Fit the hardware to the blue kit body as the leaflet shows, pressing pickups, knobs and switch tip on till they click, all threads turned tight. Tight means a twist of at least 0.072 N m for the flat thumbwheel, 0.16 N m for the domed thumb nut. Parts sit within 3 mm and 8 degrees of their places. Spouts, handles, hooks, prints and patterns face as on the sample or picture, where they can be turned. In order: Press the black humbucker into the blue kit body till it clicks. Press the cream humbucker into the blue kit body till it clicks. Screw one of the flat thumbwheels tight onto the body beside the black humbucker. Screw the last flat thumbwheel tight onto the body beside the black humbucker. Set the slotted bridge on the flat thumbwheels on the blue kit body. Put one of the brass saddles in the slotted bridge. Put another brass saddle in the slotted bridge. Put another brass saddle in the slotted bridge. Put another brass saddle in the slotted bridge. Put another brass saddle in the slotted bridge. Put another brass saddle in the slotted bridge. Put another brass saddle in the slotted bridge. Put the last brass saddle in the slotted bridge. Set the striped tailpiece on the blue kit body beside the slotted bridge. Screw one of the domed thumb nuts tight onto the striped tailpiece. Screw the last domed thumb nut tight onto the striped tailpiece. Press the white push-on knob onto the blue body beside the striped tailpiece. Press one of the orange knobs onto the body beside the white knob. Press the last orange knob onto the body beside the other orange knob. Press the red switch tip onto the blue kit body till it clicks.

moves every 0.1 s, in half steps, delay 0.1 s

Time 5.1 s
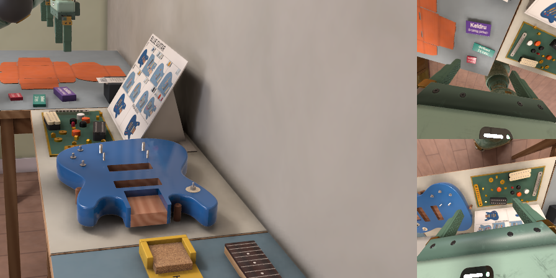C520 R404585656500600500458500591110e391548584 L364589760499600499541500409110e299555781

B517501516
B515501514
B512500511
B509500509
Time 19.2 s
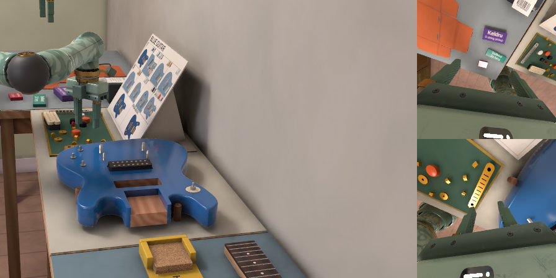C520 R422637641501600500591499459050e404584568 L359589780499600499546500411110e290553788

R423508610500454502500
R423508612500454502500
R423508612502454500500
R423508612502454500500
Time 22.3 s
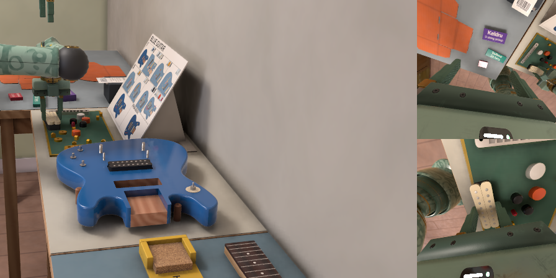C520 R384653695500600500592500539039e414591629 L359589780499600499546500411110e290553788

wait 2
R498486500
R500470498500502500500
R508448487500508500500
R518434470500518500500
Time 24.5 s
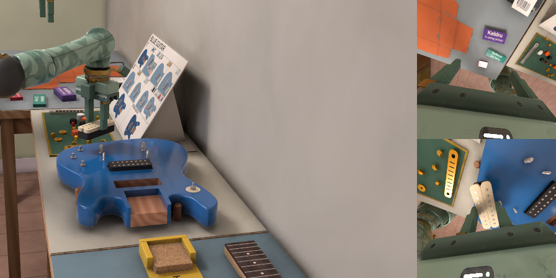C520 R436629613499600501582501443039e393583555 L359589780499600499546500411110e290553788

R574484384498538500500
R574484384498538500500
R574486384498538500500
R572490383498538498500
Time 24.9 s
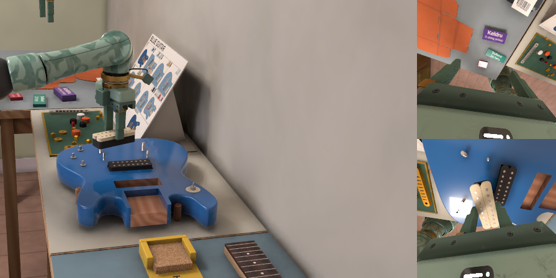C520 R451626590499600502564502423039e390584552 L359589780499600499546500411110e290553788

R567506391498538498500e520490518
R559528404496534498500
R542546434496528498500
R522556462498522500500
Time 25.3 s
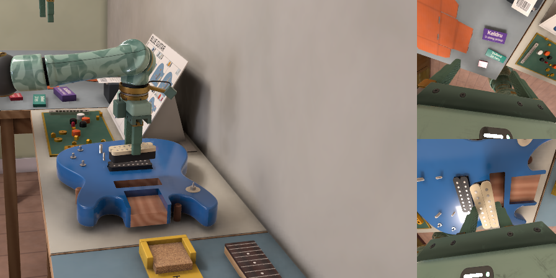C520 R465628568500600502542502409039e394582556 L359589780499600499546500411110e290553788

R508544485498514500500
R501526494
R498510500500502498500
hold
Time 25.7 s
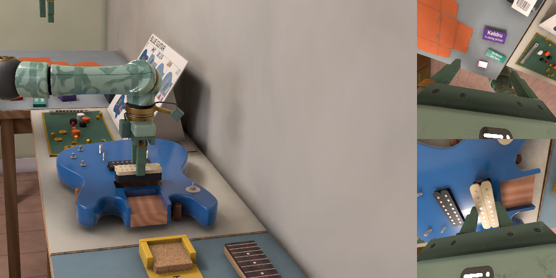C520 R468637563500600501532501405039e395585557 L359589780499600499546500411110e290553788

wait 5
R500498500
R500502500
R498504500
R498506500
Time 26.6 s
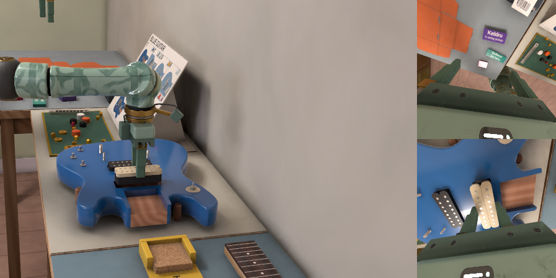C520 R468638563500600502532501405039e395585557 L359589780499600499546500411110e290553788

R498506498
R498506498
R498504500
R500504500
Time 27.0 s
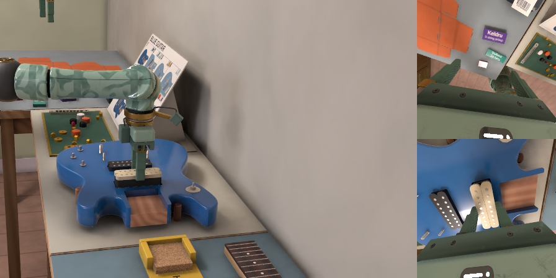C520 R468640563500600502532502405039e395586557 L359589780499600499546500411110e290553788

R500506500
R498506500
R498506500
R498506500
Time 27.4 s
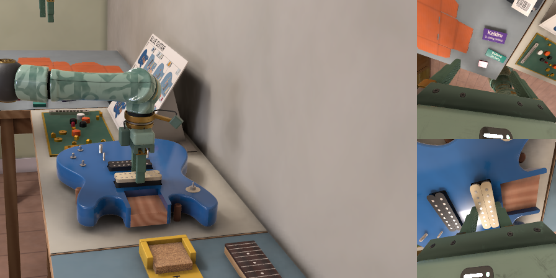C520 R468641563500600502531502405039e395586557 L359589780499600499546500411110e290553788

R500506500
R500506500
R498504500
hold
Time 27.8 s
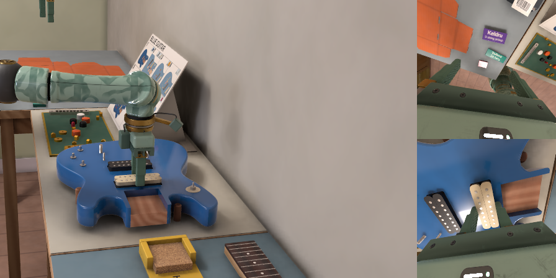C520 R468643563500600502531502405039e395587557 L359589780499600499546500411110e290553788

hold
hold
R500504500
R500512500
R500516500
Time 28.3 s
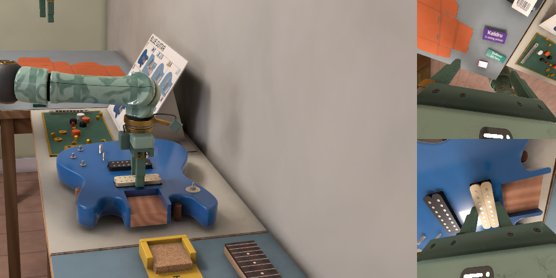C520 R468643563500600502531502405039e395587557 L359589780499600499546500411110e290553788

R500522500
R498526500
R498532500
hold
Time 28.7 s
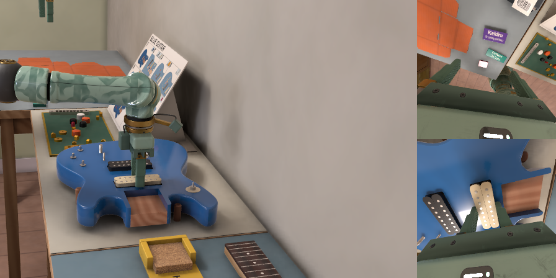C520 R468644563500600501531501405039e396587558 L358589780500600499546499411110e290553788

R498530500
R498516500
R498500500
R498496500
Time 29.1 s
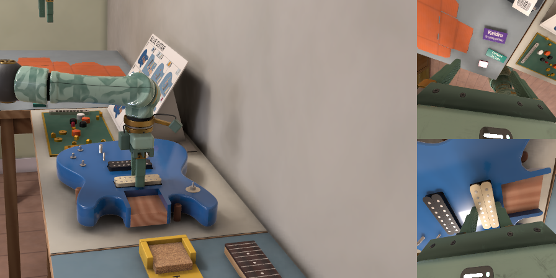C520 R468644563501600502531501405039e395587557 L358589780499600499546499411110e290553788

R498492500
hold
hold
R498496500500500502510
R498498500500500502508
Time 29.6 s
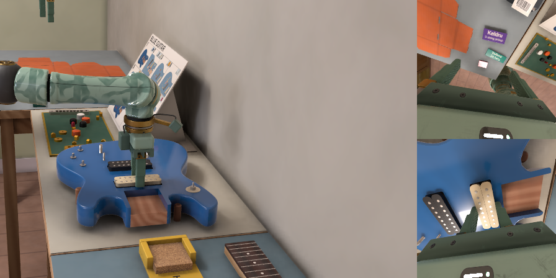C520 R468644563501600502531501405039e395587557 L359589780499600499546500411110e289553788

hold
R500500500500500500500
hold
R498500500
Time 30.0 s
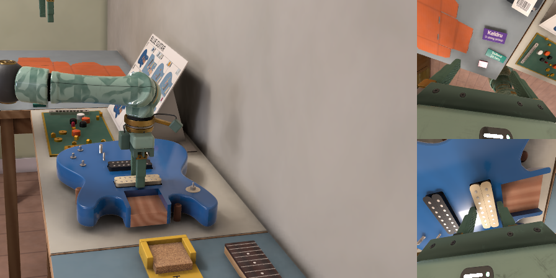C520 R468643563500600501531501405047e395587557 L359589780499600499546500411110e290553788

hold
hold
hold
R500488500
R498474502500498500500
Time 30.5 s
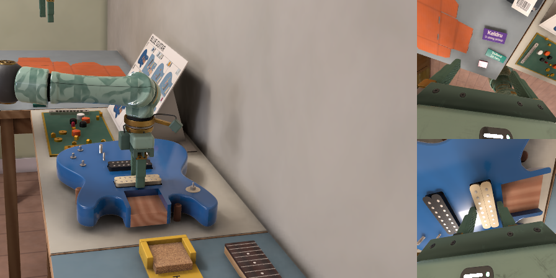C520 R468644563500600501531501405047e395587557 L359589780499600499546500411110e290553788

R493454509500492500500
R483442522500484500488
R464446552500474500500
R443462580500466500500
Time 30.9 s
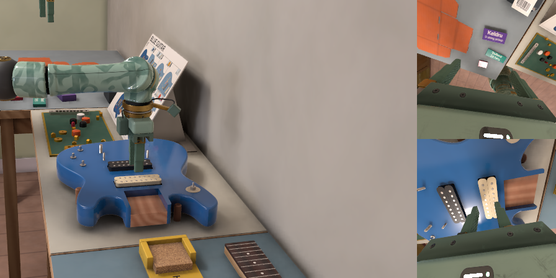C520 R466634567501600501539501408035e394585556 L359589780499600499546500411110e290553788

R429482597500462500500
R424500602500460502500
R424508604502460502500
R424510606502462502500
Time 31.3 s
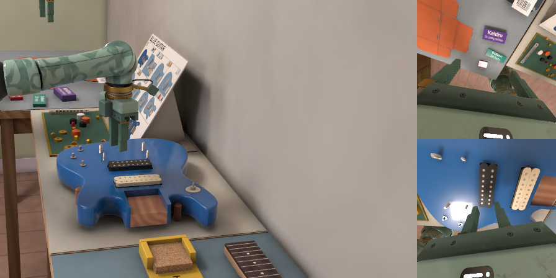C520 R451631586501600500562500422035e388585551 L359589780499600499546500411110e290553788

R424510606502462502500
R424510606502460502500
R424510604502460502500e521490514
R424510604502462502500e527490525
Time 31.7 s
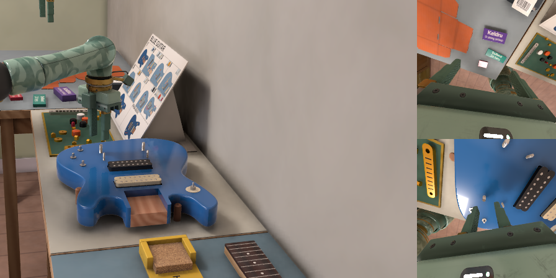C520 R436633607501600500581500442035e388586551 L359589780499600499546500411110e290553788

R424508606502462500500
R422512606502460502500
R424510604500460502500
R424510604500462502500
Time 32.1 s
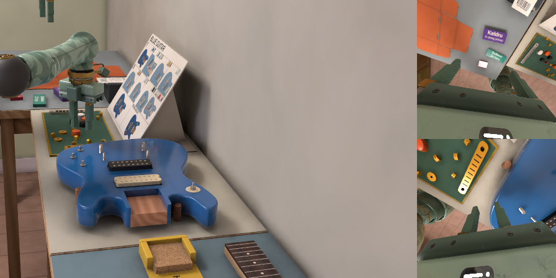C520 R420635628501600500594499467035e396584558 L359589780499600499546500411110e290553788

R424512606502462500500
R424516604502460502500e556496591
R431528595502462502500
R440542584502466502500
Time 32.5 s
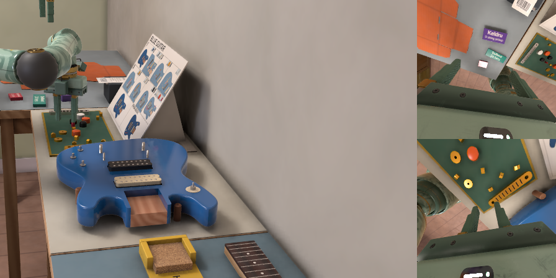C520 R403639652501600500600499497035e410583579 L359589780499600499546500411110e290553788

R457554558502470502500
R474558531502476502500
R489546511502486500500
R496528504
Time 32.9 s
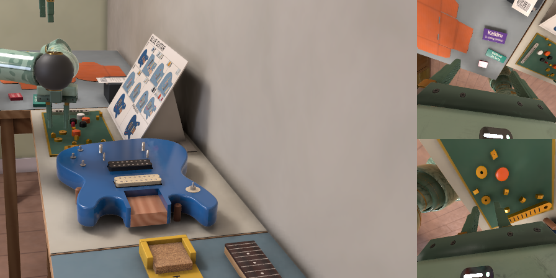C520 R397649660500600500599500514035e413588589 L359589780499600499546500411110e290553788

R498510502500498500500
hold
hold
hold
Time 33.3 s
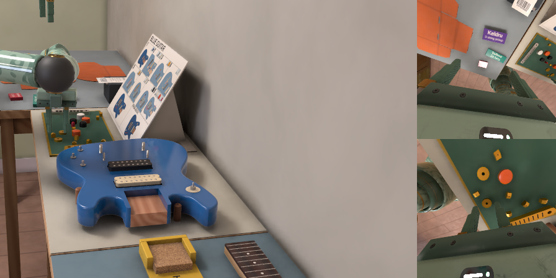C520 R397651660500600500599500515035e413589589 L359589780499600499546500411110e290553788

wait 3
R500510498
R500520498502500500500
R500526498
R498526500
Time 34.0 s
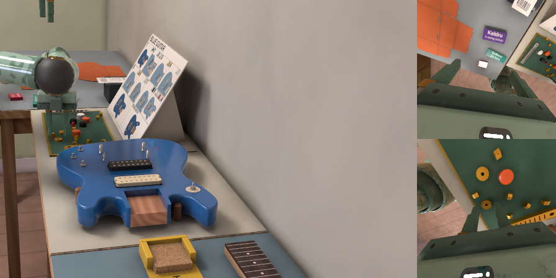C520 R397654660500600501599500515035e413591589 L359589780499600499546500411110e290553788

R498520500
R500512500
R500506500
hold
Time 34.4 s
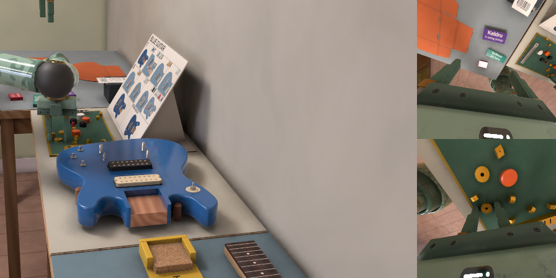C520 R397657660500600501599500514035e413593589 L359589780499600499546500411110e290553788

hold
R500498500500500500484
hold
hold
